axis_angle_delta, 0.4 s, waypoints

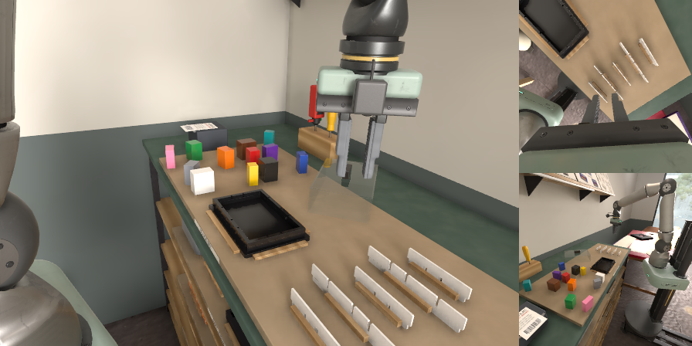R 417 -188 238, 0 0 -100, 58 -81 0, 22. Base. Camera 37 -386 401, 66 64 -39, 70 -71 1

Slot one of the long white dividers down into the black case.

position: -1.7 -2.7 -7.2; rotation: -0.02 -0.01 1.00 29.4
base: 0.0 0.0 0.0
